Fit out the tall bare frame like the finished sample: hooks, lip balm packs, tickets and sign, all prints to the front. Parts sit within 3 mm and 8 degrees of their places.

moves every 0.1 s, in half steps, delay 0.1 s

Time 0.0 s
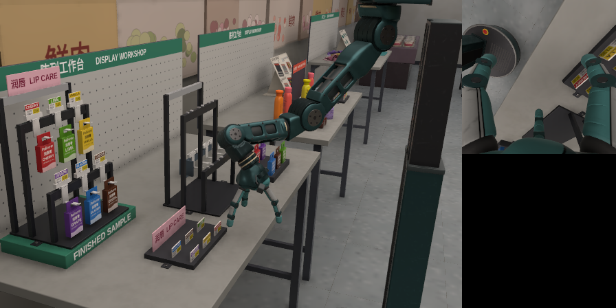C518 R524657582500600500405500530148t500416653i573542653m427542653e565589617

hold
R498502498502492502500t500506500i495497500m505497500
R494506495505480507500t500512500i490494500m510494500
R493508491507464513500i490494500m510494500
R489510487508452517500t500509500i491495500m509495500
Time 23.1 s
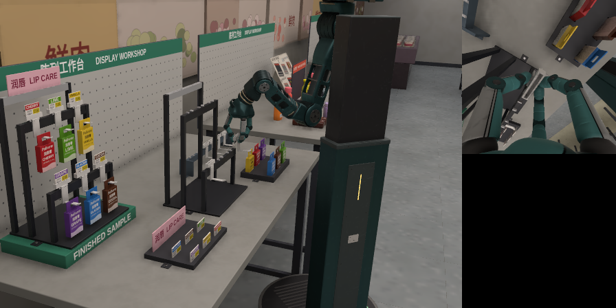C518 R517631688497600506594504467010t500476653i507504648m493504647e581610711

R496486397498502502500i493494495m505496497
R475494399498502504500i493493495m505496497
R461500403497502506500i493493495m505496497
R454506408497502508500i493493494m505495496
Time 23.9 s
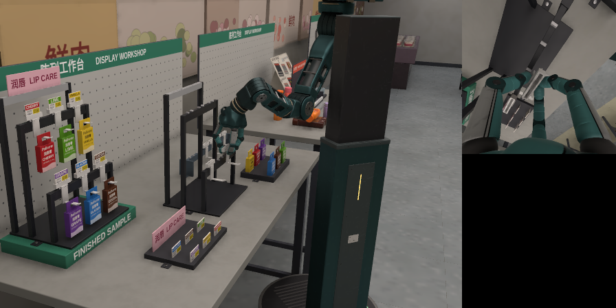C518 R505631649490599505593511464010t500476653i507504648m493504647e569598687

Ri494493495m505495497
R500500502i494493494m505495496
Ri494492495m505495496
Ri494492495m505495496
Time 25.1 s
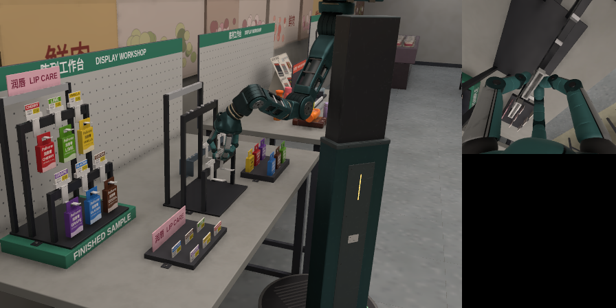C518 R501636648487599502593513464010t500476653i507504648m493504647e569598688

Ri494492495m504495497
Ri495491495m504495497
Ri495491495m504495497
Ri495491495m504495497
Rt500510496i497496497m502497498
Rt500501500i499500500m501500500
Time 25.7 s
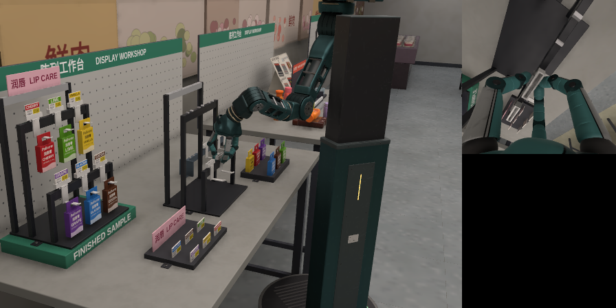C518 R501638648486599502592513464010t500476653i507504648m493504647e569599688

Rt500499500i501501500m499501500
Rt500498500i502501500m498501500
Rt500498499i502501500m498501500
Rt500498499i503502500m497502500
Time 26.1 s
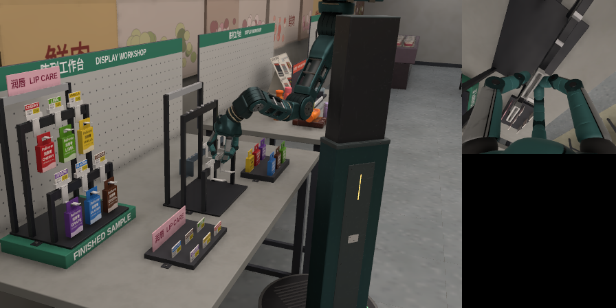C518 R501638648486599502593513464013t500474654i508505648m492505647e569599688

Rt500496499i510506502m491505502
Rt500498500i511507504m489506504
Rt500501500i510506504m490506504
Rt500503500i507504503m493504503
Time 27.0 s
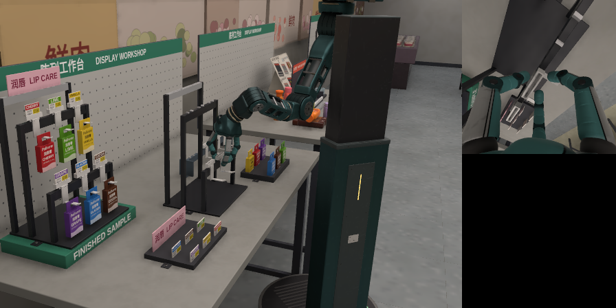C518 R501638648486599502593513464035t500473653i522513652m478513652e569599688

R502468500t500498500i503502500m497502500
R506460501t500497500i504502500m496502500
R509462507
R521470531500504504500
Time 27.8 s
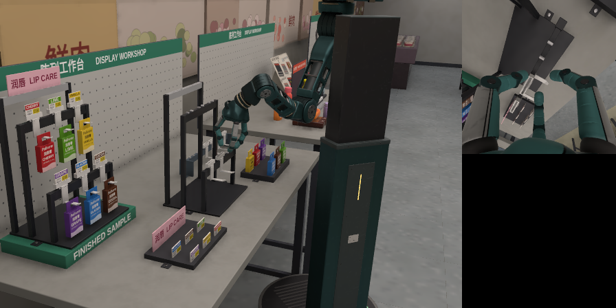C518 R508627660482598501590517460043t500470653i526515652m474515652e574604695

R524506603503510506500
R508512606
R494516606504504500500
R478520602504502498500
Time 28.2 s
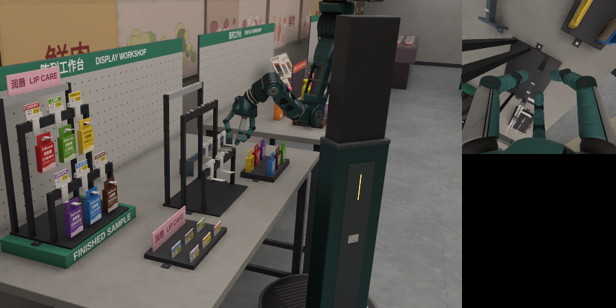C518 R513628683478597504587522455043t500470653i526515652m474515652e584611709

R469524599504498496500
R461528596507496495500
R455532594507496493500
R450534589507496493500
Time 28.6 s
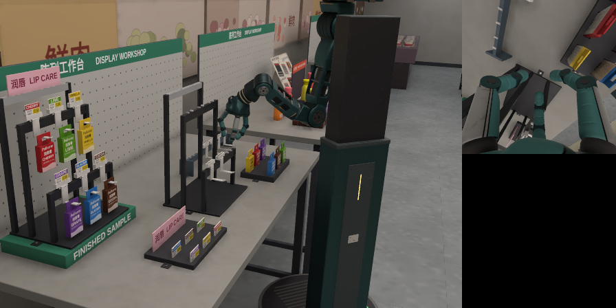C518 R507633705480598507588521456043t500470653i526515652m474515652e586612717

R448534589507494495500
R448534587505494494500
R448534587505494493500
R448534587507494493500
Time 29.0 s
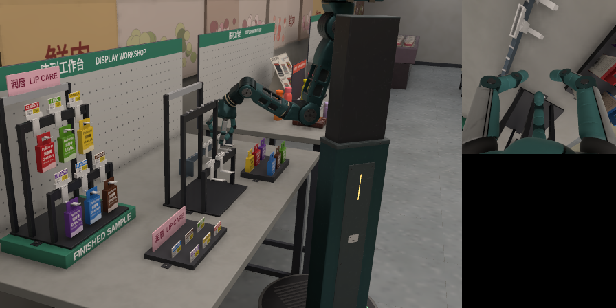C518 R496641725486598510590517461043t500470653i526515652m474515652e581611721

R450534581507494495500
R460528564506496497500
R473518545504498498500
R485508522502498498500
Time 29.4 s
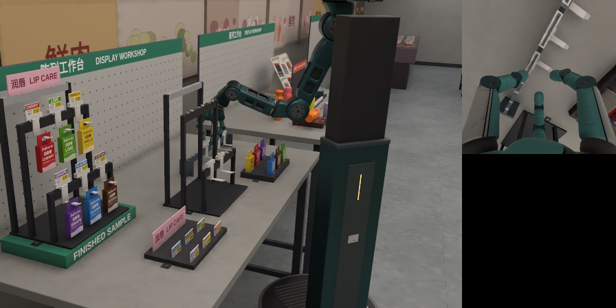C518 R486648742491599513593514465043t500470653i526515652m474515652e572609726

R495502506
hold
hold
hold
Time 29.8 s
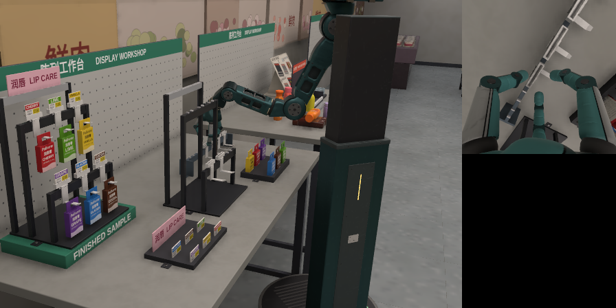C518 R484649745491599514593513466043t500470653i526515652m474515652e570608727

R498516500
R496532502500500502500
R498538502
R502534500t500503500i498499500m502499500
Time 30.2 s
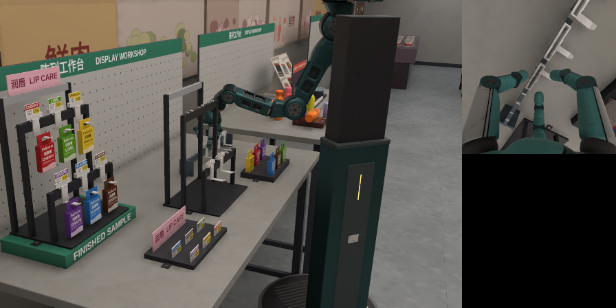C518 R484653745491599514593514466043t500470653i526515652m474515652e571608727

R506528499t500509500i493496500m507496500
R508520497502500500500t500512500i490494500m510494500
R504510496t500507500i490494500m510494500
Rt500499499i489494500m511494500
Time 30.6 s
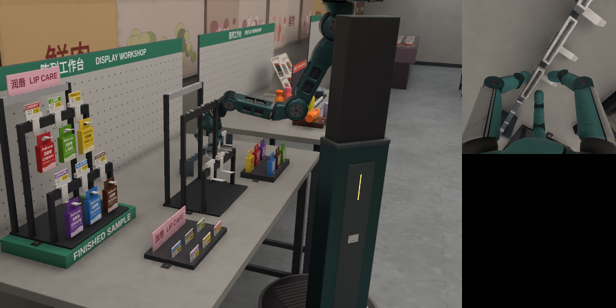C518 R484659745490598515593515466033t500474654i521512653m479512653e572609726

Rt500507497i498499498m502499498
R506504499t500512496i495497496m505497496
Rt500518493i491495492m510494492
Rt500521491i487493491m513492491
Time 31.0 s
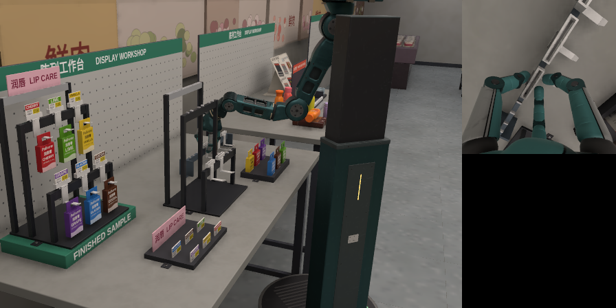C518 R484659745490598515593515466021t500474654i513508651m487508651e572609726

Ri490494494m510494494
R508498497t500519492m509495495
R504490498
R502480500i493496496
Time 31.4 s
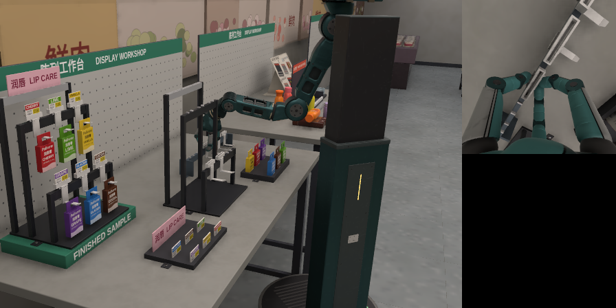C518 R484659745490598515593515466010t500476653i507504647m493504647e572609726

R508468497
R517464492
R528464481
R536466466
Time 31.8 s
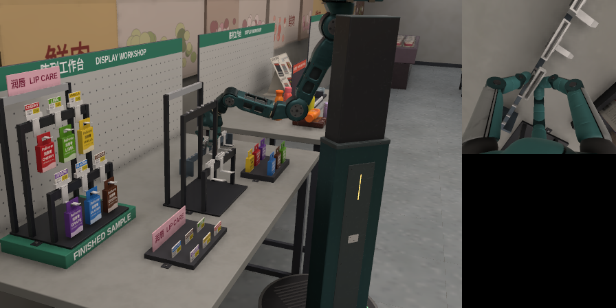C518 R486654744490598515593514466010t500476653i507504647m493504647e573609726

R543466444498500498500
R549466427498500496500
R552466417499500494500
R552468413
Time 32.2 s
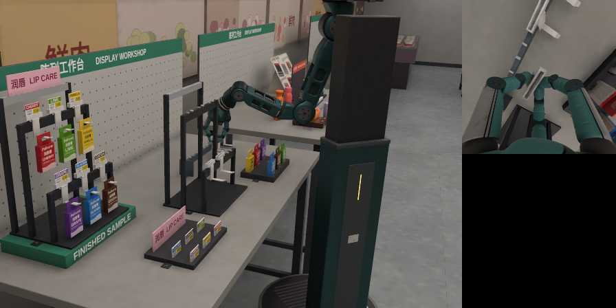C518 R495646733491599514593513466010t500476653i507504647m493504647e579611723

R552470413499500494500
R552470411
R550470411499498494500
R548472411
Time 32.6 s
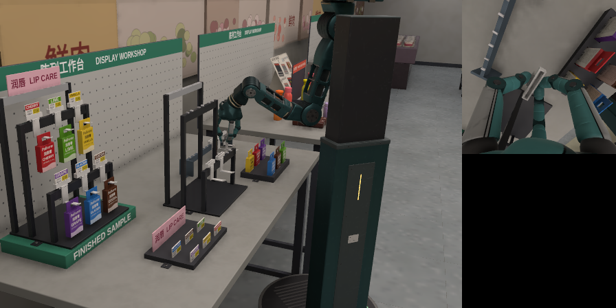C518 R507639714494599514593510466010t500476653i507504647m493504647e583612718

R545472408498500496500
R541472406498500496500
R531474403
R517478401
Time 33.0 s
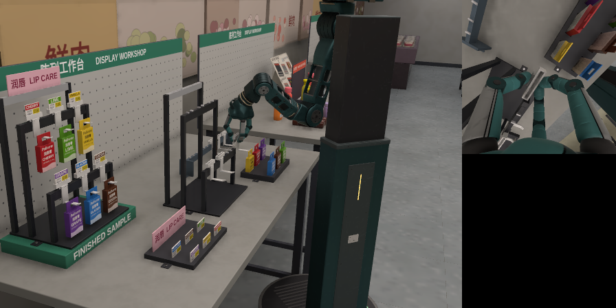C518 R517633694497599513594508467010t500476653i507504647m493504647e583611712

R493488403500502502500
R474498410499502506500
R468504432499502506500
R471508454500502504500
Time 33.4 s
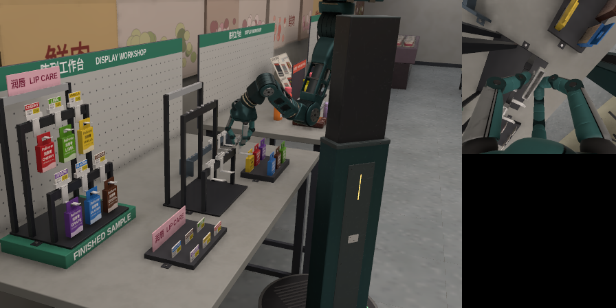C518 R516630673495599514594509466010t500476653i507504647m493504647e577606700

R484506478
hold
R500498502498498502500
hold
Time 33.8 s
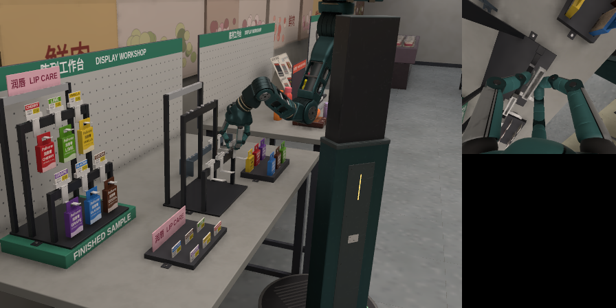C518 R512631667494599514593511465010t500476653i507504647m493504647e574604696

R500500500
R498502500
R488508503502500502500
R479514508504500502500
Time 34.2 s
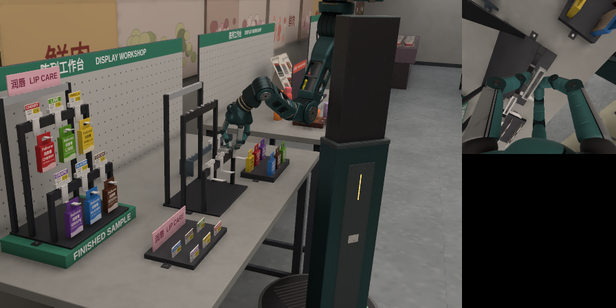C518 R512631667493599513593511466010t500476653i507504647m493504647e574604696

R483520506504500502500
R492522503
R498522502
R500520502
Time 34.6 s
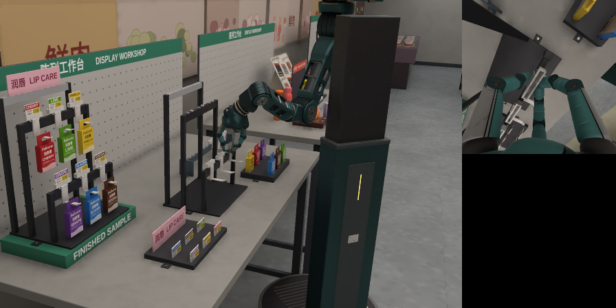C518 R509635668491598516593513466010t500476653i507504647m493504647e574604696

R500514500
hold
hold
Rt500515494i494497497m506497497
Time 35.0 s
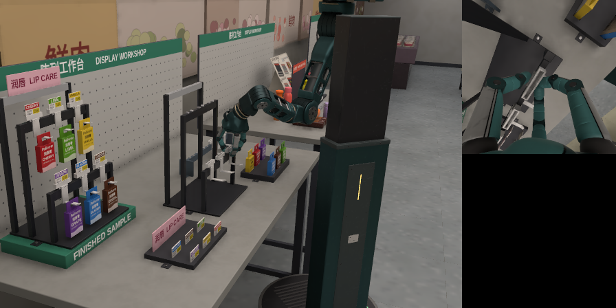C518 R509638668491598515593514466010t500476653i507504647m493504647e575605697

Rt500505498i498499499m502499499
Rt500499500i501500500m499500500
Rt500499500i501501500m499501500
Rt500498500i502501500m498501500
Rt500498499i503502500m497502500
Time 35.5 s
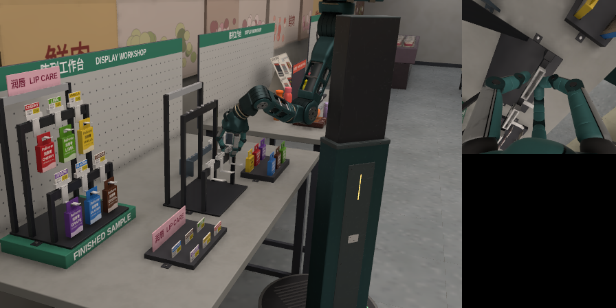C518 R509638668491598515593514466012t500474654i508504647m492504647e575605697

Rt500496500i508505502m492505502
Rt500497499i511506503m489506503
Rt500500499i510506504m489506504
Rt500502499i508504503m492505503
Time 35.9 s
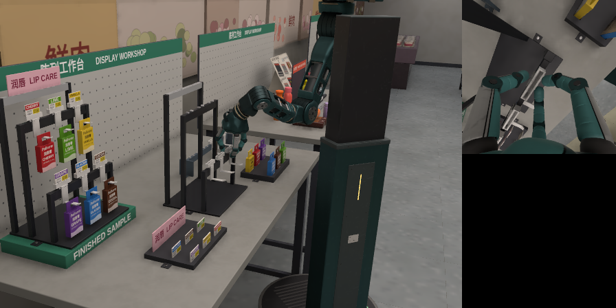C518 R509638668491598515593514466025t500471653i514508648m486508649e575605697

Ri505503503
Rt500502500m497502501
Ri502501501
hold
hold
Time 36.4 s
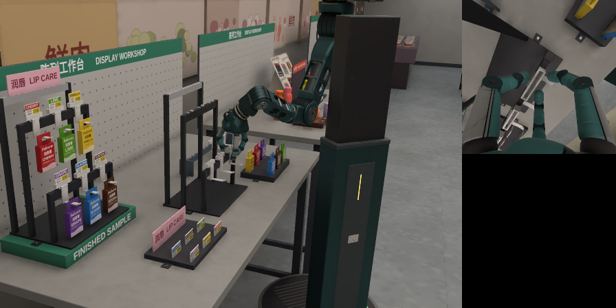C518 R509638668491598515593514466036t500473652i523513652m477513652e575605697

R502484500
R504468500t500497500i503502500m497502501
R506460501t500496500
R509460505500502500500
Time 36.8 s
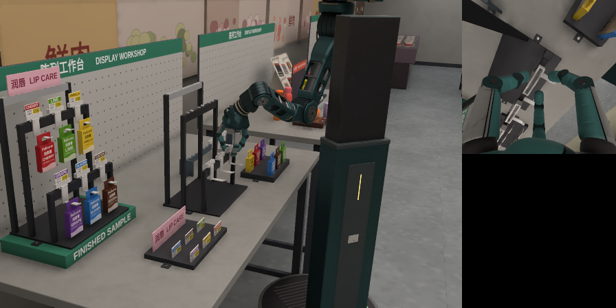C518 R509634668491598515593514466039t500472652i524514652m476514652e574604697

R519466526496510504500t500499500
R528472554493518505500
R527482582491526505500
R515492598490530503500
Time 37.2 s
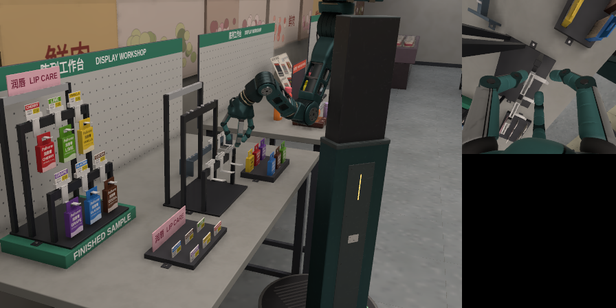C518 R514627676489599512589515457043t500470652i526515652m474515653e576606699

R496504602490532503500
R482512601490532501500
R471518599492530501500
R465522597494530501500
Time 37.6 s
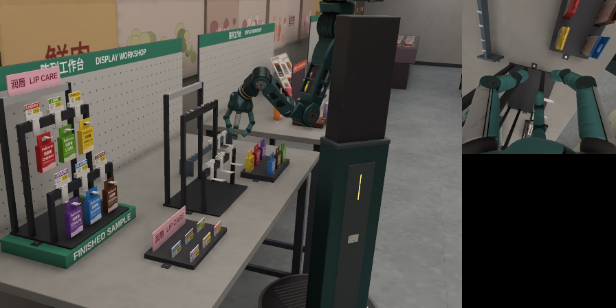C518 R513628698490599506575511435043t500470652i526515652m474515653e579610710

R465524595494530501500
R463526594492528503500
R461526594492528503500
R463526594494530503500
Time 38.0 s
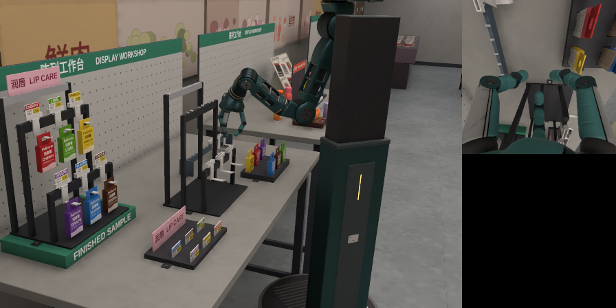C518 R504634719490599502559507420043t500470652i526515652m474515653e577610717

R461526594494530503500
R461526592494528503500
R461528592493528505500
R461530592493528505500
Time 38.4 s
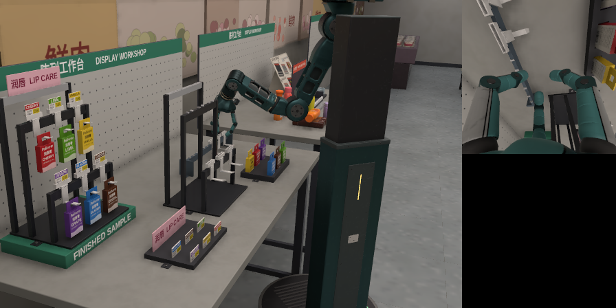C518 R496639740488599498540503408043t500470652i526515652m474515653e571608724

R463530590493528505500
R466530583493528505500
R472526565496522504500
R481518544498514504500
